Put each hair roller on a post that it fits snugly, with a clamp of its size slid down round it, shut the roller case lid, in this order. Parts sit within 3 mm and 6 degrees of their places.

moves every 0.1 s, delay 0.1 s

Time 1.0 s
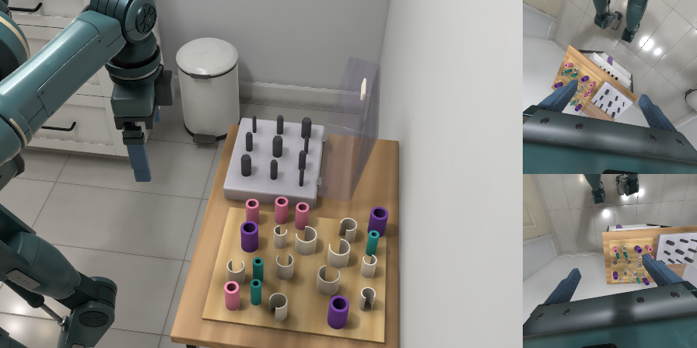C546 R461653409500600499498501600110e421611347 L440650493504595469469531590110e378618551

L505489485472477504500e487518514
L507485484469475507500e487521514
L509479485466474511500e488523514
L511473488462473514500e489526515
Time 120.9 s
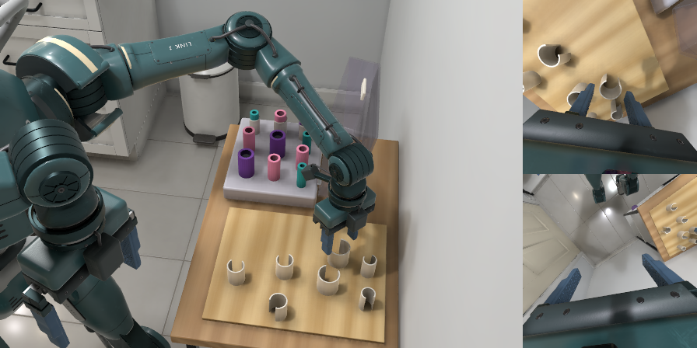C546 R456653346500600500551501586110e388610315 L539745438500600500582500557054e494664492

L500520501
L500519500500500500480
L500513500
L500506500
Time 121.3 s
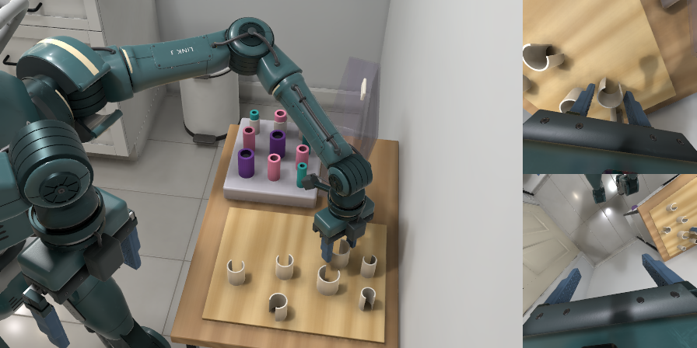C546 R456653346499600500551501586110e388611315 L539753438500600500582500557043e494667490

hold
hold
hold
L500499500500500500490
L500495501
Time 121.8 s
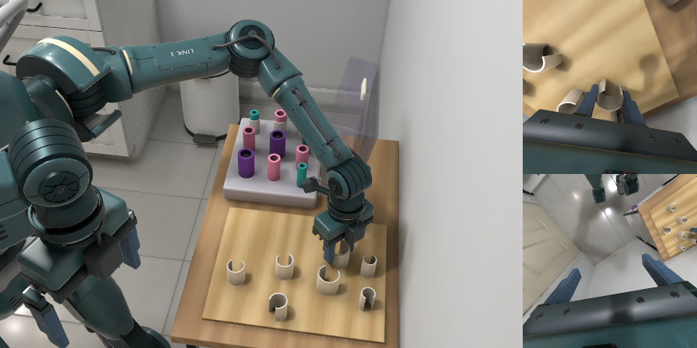C546 R456653346500600500551501586110e388611315 L539753438500600500582500557041e494667490

L500482501500498500500
L499470502500496501500
L497459505500492501500
L496454509501488502500e493480513
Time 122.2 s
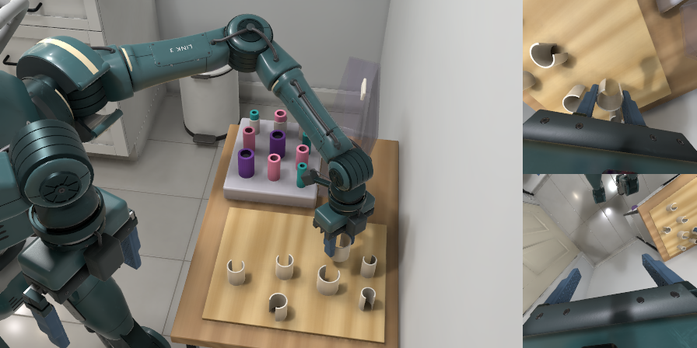C546 R456653346499600500551501586110e388611315 L539741439500600500578501562041e493663494

L493453515501486502500
L491455520501485503500
L488462528501485503500
L485469535501485502500
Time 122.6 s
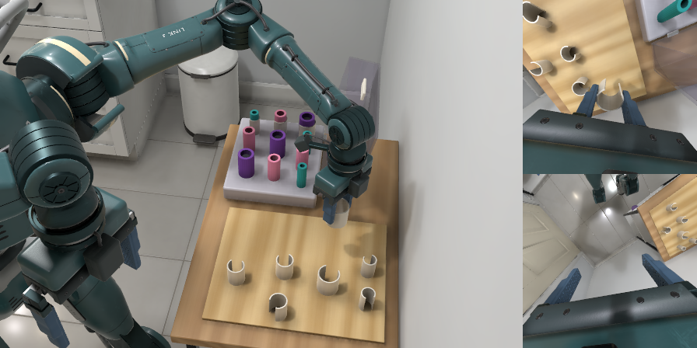C546 R456653346499600500551501586110e388611315 L536724446497600500565502576041e487657504

L483479541501485502500
L481487545502485503500
L480495547502485503500
L480499548502485502500
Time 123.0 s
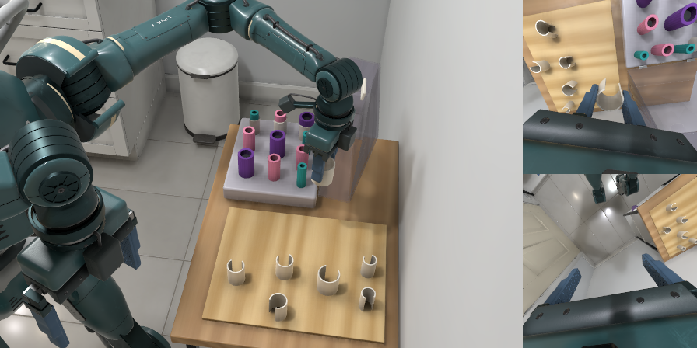C546 R456653346499600500551501586110e388611315 L528715464494600501546502589041e475660518

L480501548502485502500
L480502548502485502500
L480504548502486502500
L480507547502486502500
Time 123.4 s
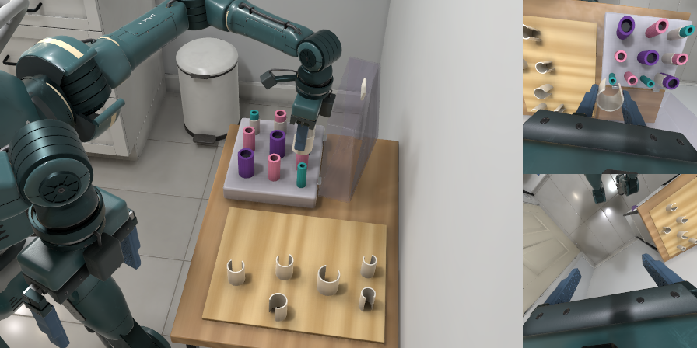C546 R456653346499600500551501586110e388611315 L518716488491600501521501598041e461668530

L482511543502487502500e471520513
L484514537502489502500e474519510
L489517526501494501500e480512507
L493517516501498501500
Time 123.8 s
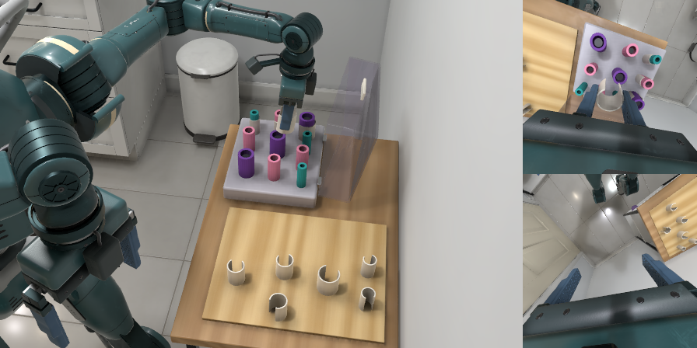C546 R456653346500600500551501586110e388611315 L512721503488599501506500600041e449675535

L497511507501499500500
L500506502
L501503500
L500502499
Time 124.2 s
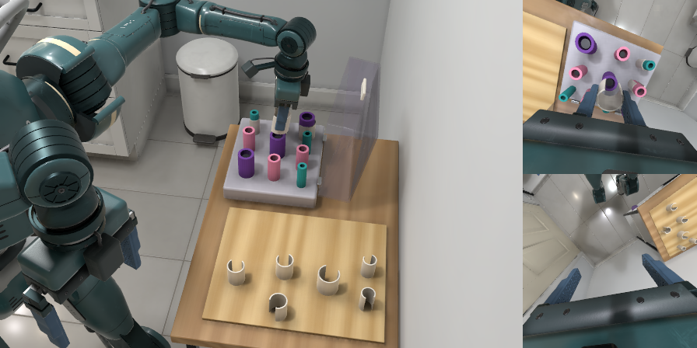C546 R456653346499600500551501586110e388611315 L511726506488599502505499600041e448676535

L500501499
hold
hold
L500505500
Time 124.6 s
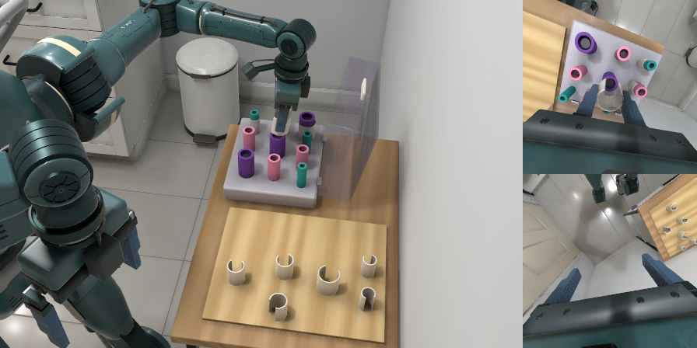C546 R456653346500600500551501586110e388611315 L511726506488599502505499600041e448676535

L499510500
L498511500
L498510500
L499508500
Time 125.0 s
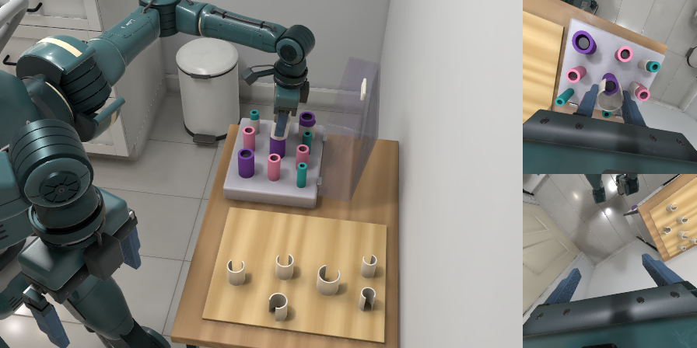C546 R456653346500600500551501586110e388611315 L510730506488599502505499600041e447676535

L499505500
hold
hold
L500500500
hold
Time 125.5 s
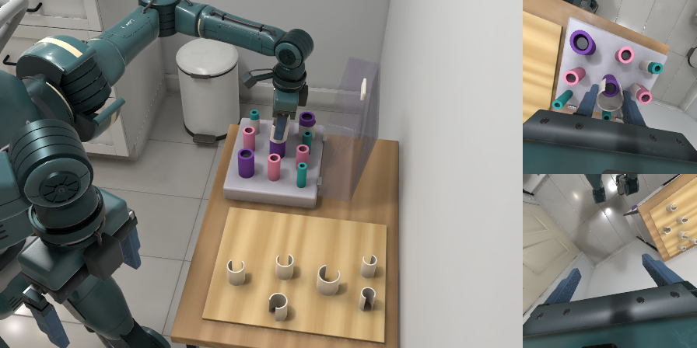C546 R456653346499600500551501586110e388611315 L510732506488599502505499600041e447676535

L500501500
L499502500499500497500
L499504501499500494500
L499509501499500492500
L499513500498499493500
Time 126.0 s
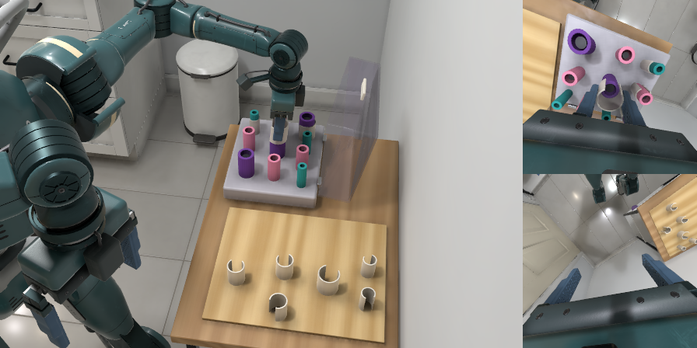C546 R456653346500600500551501586110e388611315 L509734506496600501505500600041e443678536

L499519500499499495500
L500522500e497504500
L501520500e501504499
L501516500500500500510
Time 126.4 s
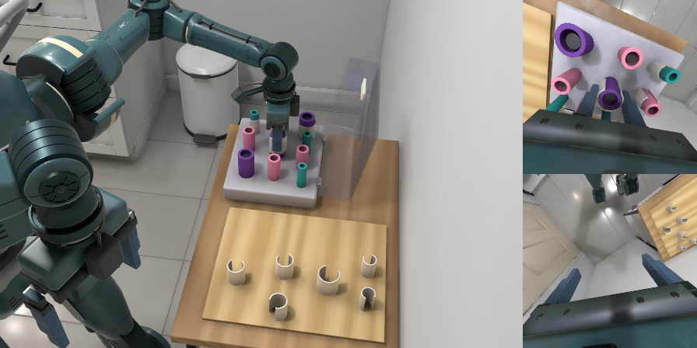C546 R456653346499600500551501586110e388611315 L509743506500600500504500600041e441679537

L500510500
L499505500
hold
hold
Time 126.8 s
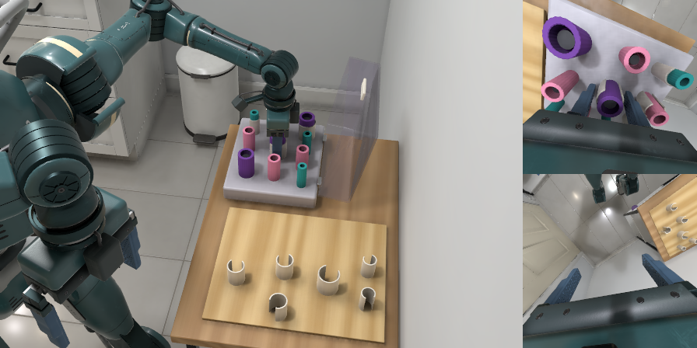C546 R456653346499600500551501586110e388611315 L509745506500600500504500600051e441679537

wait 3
L500497500
L500493500
L500487500500504500500
L500481500500508500500
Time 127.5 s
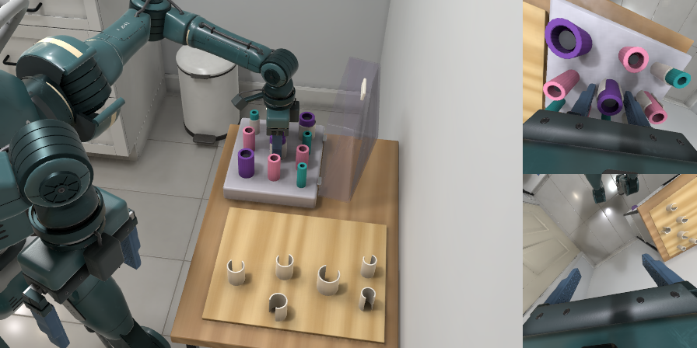C546 R456653346499600500551501586110e388611315 L509743506500600500505500600051e441679537

L500477498500512500500
L501478495500516500500
L502483488500518501500
L502489481500518501495e512498497
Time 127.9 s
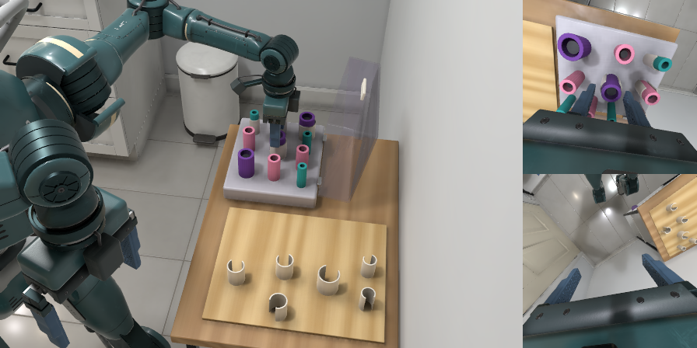C546 R456653346500600500551501586110e388611315 L509734505500600500525500597051e442677537

L502495476500518500500
L502499475500518500500
L502502474500518500500
L503502474499518500500
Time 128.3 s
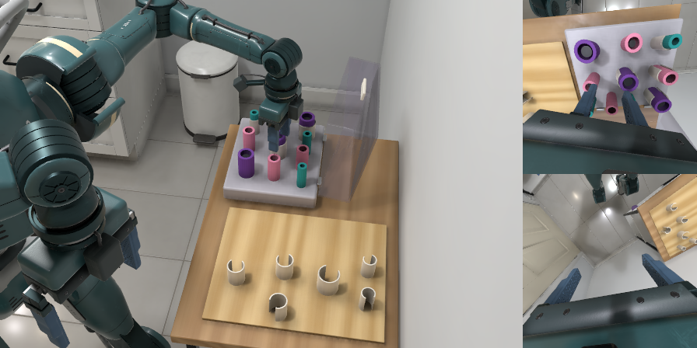C546 R456653346499600500551501586110e388611315 L510732494500600500551500586046e448675535

L503502474499518500500
L503502474500518500500
L503503473500518500500
L503503474500518500500
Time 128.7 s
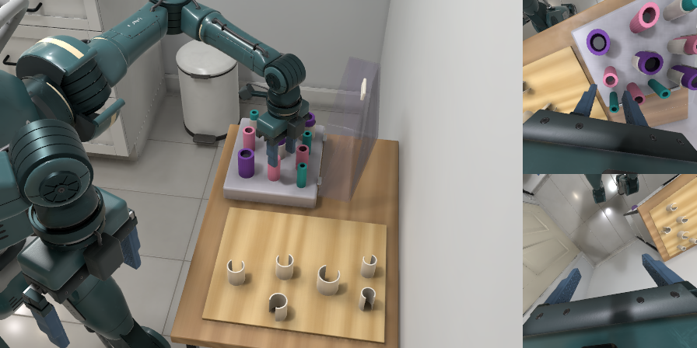C546 R456653346500600500551501586110e388611315 L511733483500600500573500569046e456671532

L502502474500518500500
L502502474499518500500
L502503474499518500500
L502503472500517500500
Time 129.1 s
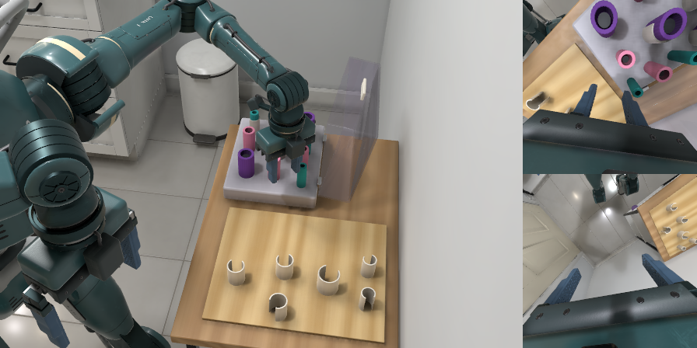C546 R456653346500600500551501586110e388611315 L512734471500600500589501546046e465667527

L502504466500513499500
L502506460500508500500
L501508454500504500500
L500509450
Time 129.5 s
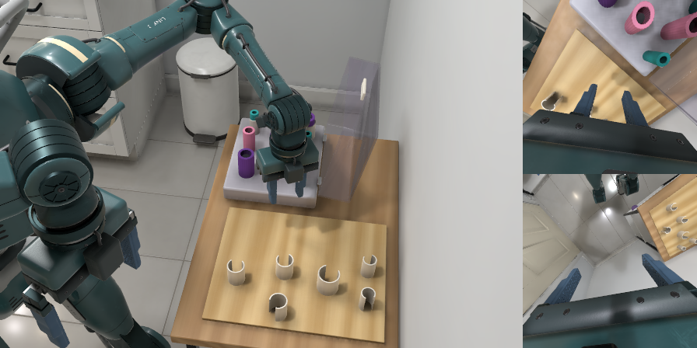C546 R456653346500600500551501586110e388611315 L513737455500600501595500531046e478662516

L498511451
L497512455
L498512465e519497469
L499511476e513498476
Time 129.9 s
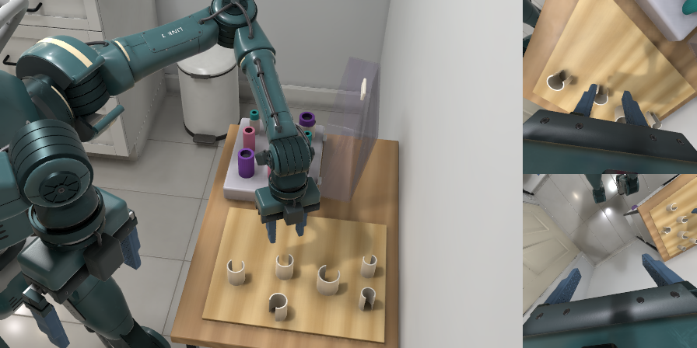C546 R456653346500600500551501586110e388611315 L512742435500600501595500530046e490660500

L499508487
L499504495499500500500
L500501499
hold
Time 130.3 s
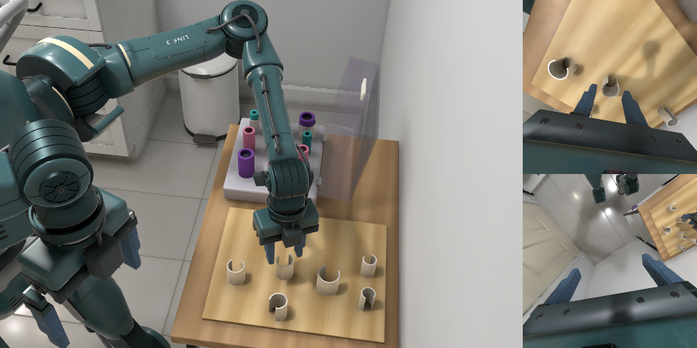C546 R456653346500600500551501586110e388611315 L512745430500600500595500530046e492660496

hold
L500508501
L500515501
L500519500
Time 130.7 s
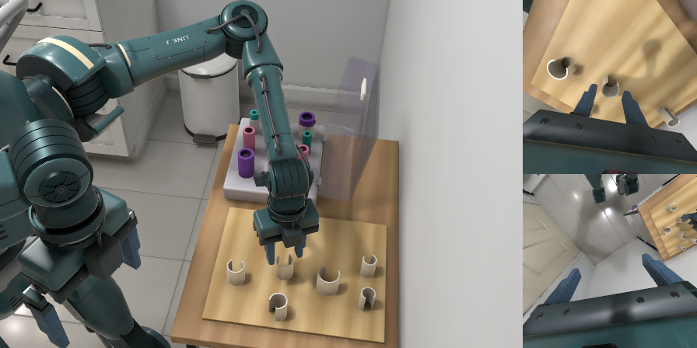C546 R456653346500600500551501586110e388611315 L512747430500600500595500530046e492662496

L500518500500500500480
L500512500
L500505500
L500502500
